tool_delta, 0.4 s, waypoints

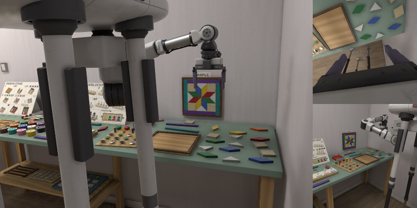R 224 159 1073, 0 100 0, 90 0 -44, 110. Base. Camera 479, -1 21 98, 100 4 0

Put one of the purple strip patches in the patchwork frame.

R500500500 B541570522
